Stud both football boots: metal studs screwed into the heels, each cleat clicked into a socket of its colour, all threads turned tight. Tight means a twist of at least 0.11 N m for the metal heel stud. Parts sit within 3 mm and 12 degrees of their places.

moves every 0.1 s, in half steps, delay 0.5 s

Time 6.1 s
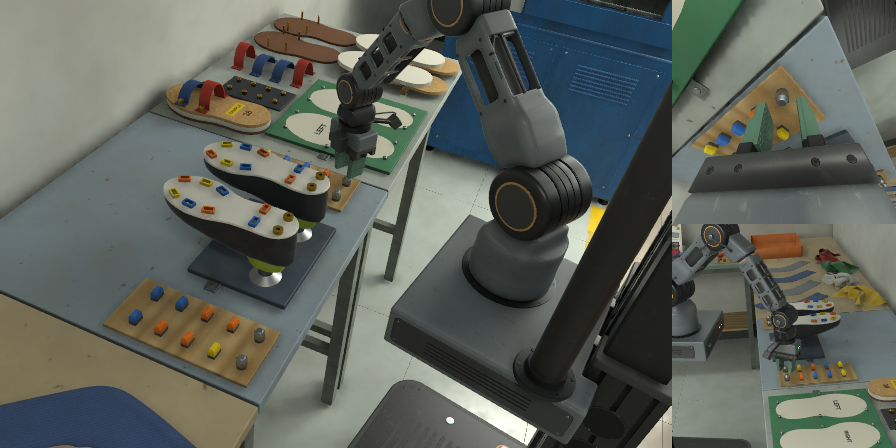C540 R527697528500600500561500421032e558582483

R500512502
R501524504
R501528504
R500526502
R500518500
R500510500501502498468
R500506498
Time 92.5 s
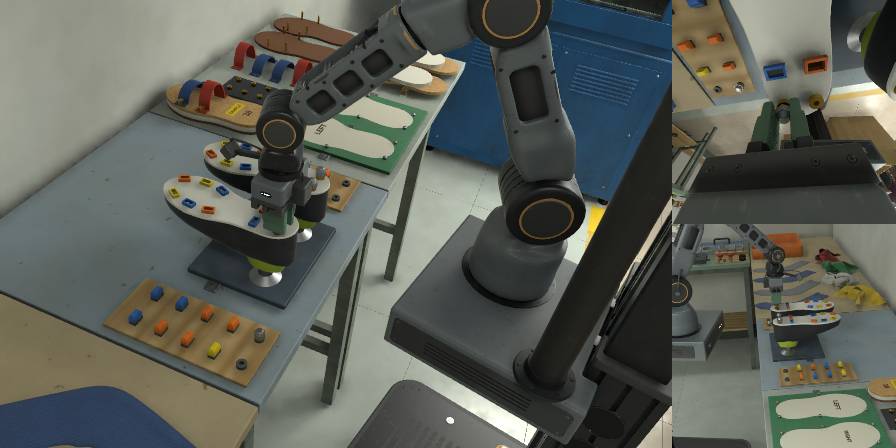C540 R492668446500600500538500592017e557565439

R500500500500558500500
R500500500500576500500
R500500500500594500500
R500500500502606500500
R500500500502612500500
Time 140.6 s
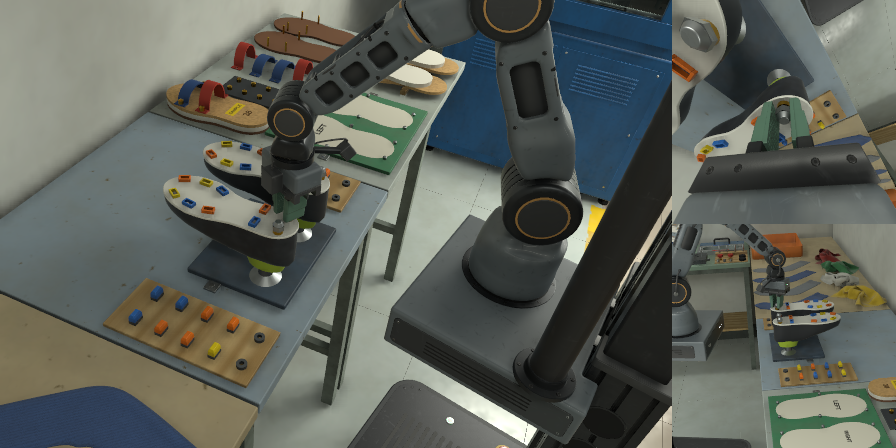C540 R496669455500600500554500416017e559564442

R500500500502612500500
R500500500502612500500
R500500500502610500500
R500500500500610500500
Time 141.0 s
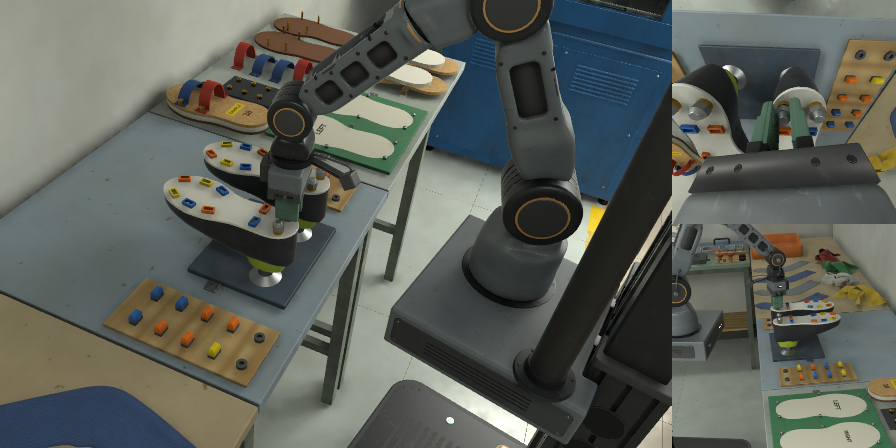C540 R496669455500600500482500402017e559564442

R500500500500612500500
R500500500501612498500
R500500500501610498500
R500500500502610500500
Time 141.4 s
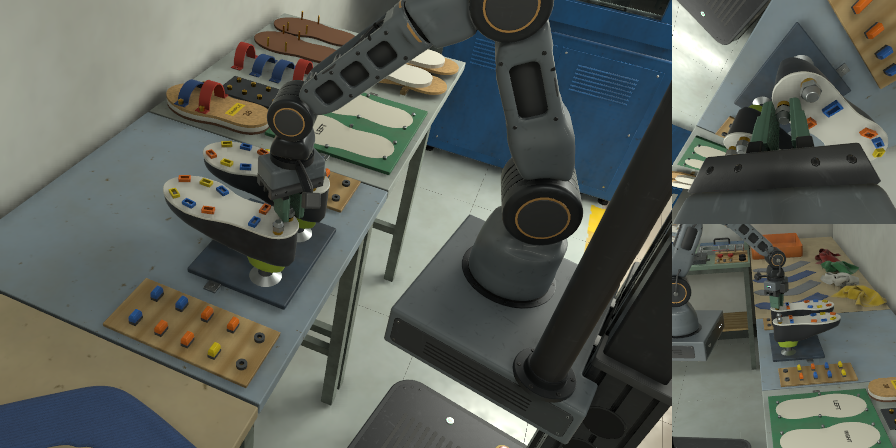C540 R496669455500600500409500459017e559564442

R500500500502610500500
R500500500502602500500
R500500500500588500500
R500500500500570500500
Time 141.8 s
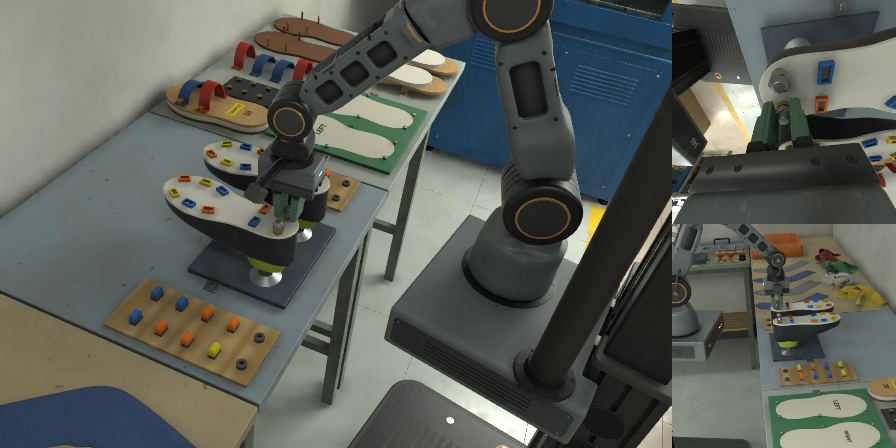C540 R496669455500600500409500542017e559564442

R500500500502550500500
R500500500500528500500
R500500500500510500500
hold
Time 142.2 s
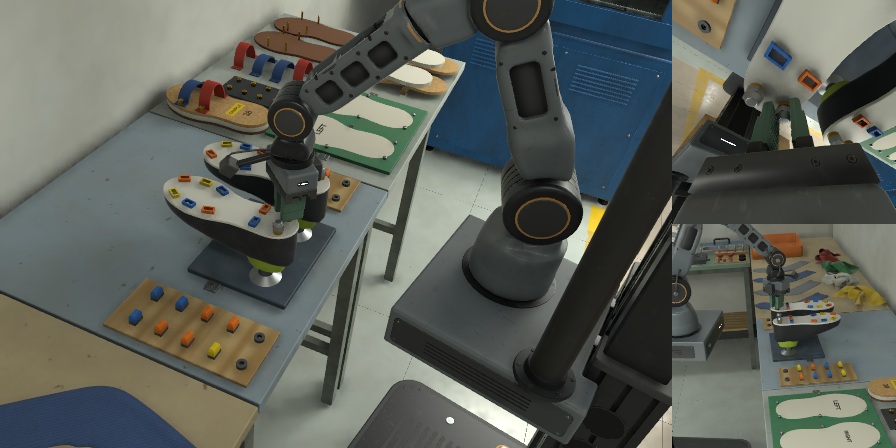C540 R496669455500600500459500591017e559564442

hold
R500500500500500500510
R500500500500500500507
hold
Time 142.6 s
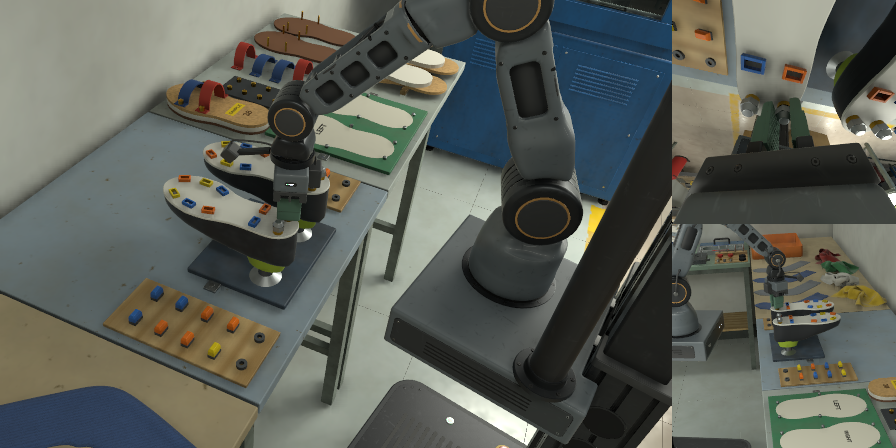C540 R496669455499600500497500600017e559564442

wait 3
R500500500500490500500
R500500500500464500500
R500500500500438500500
R500500500500414500500
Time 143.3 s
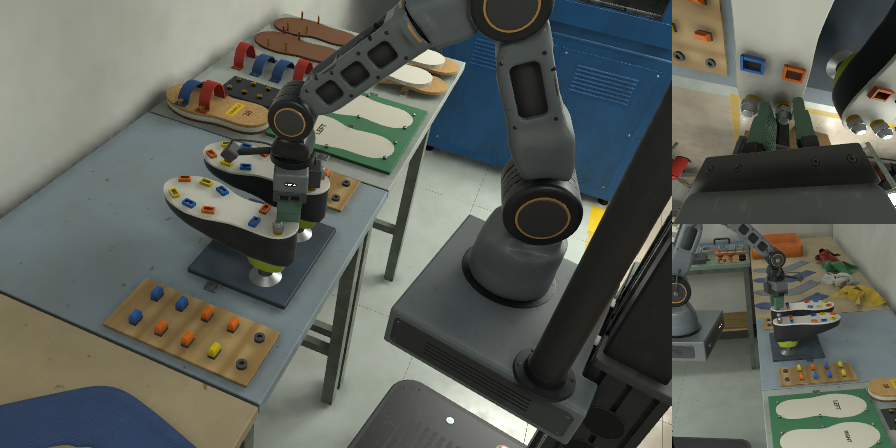C540 R496669455499600500498500600024e559564442

R500498500498398500500
R500498500498392500500
R500500502500392500500
R500500502500392500500
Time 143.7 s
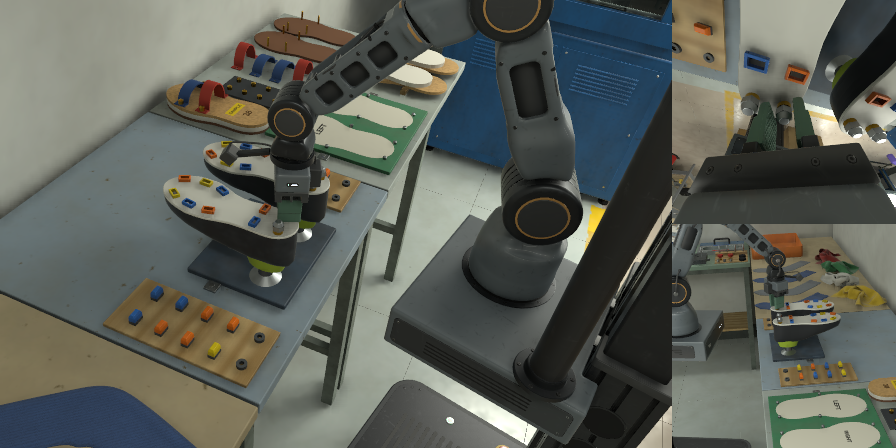C540 R496669455499600500486500599024e559564442

R500500500498392500500
R500500500498392500500
R500500500500394500500
R500500500500392500500
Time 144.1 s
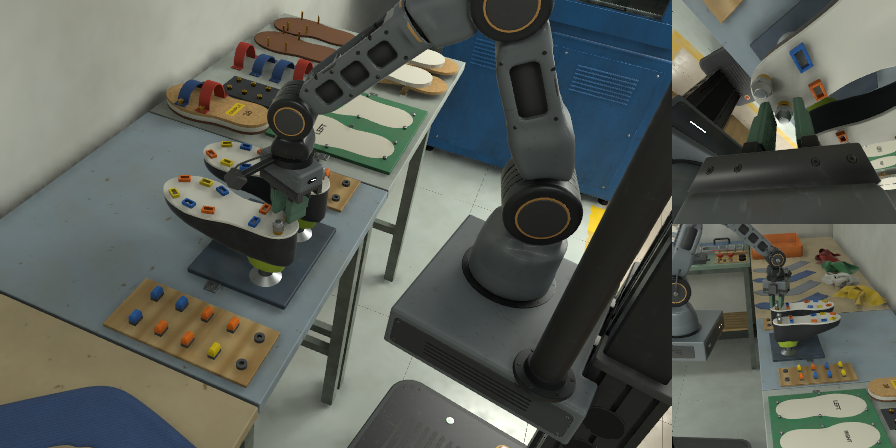C540 R496669454500600499423500564024e559564442

R502500500500390500500
R500500500500392500500
R500500500498392500500
R500500500498392499500
